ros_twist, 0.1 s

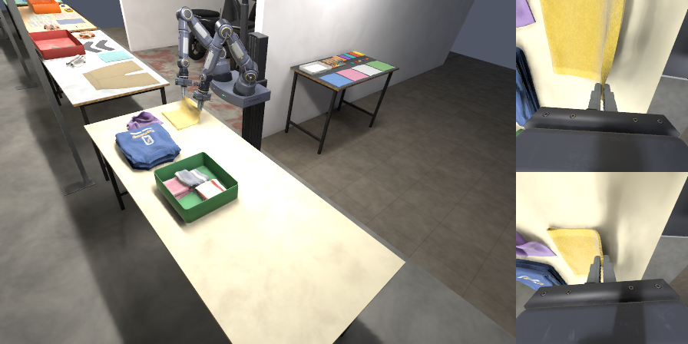R 411 -114 102, 25 34 -91, -97 0 -26, 4. L 413 111 98, 26 0 -96, -96 0 -26, 4. Base. Camera 1264 1683 1045, -52 -56 -64, -77 63 8

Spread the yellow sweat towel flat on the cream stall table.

right_twist: {linear: {x: -0.088, y: 0.001, z: -0.095}, angular: {x: -0.04, y: -0.09, z: 0.00}}
right_gripper: {position: 0.006}
left_twist: {linear: {x: -0.086, y: -0.001, z: -0.095}, angular: {x: -0.01, y: -0.03, z: 0.00}}
left_gripper: {position: 0.000}
cmd_vel: {linear: {x: 0.000, y: 0.000}, angular: {z: 0.00}}
